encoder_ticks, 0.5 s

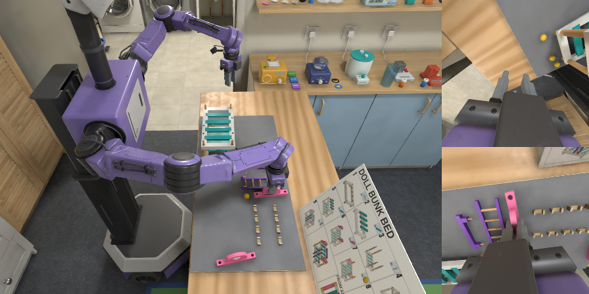R joints 103 27 58 69 -44 -85 55, 617 -197 60, 0 0 -100, 8 -100 0, 11. L joints 133 63 52 106 -39 -105 27, 480 320 189, 0 -1 -100, -66 -75 1, 30. Torso joints 702. Base. Camera 434 -801 926, 0 69 -72, 100 -1 -1
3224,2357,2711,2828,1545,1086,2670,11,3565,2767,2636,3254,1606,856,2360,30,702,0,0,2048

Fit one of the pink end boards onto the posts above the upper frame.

3394,2400,2711,3055,1614,1021,2859,0,3565,2767,2636,3254,1605,856,2360,30,703,0,0,2048
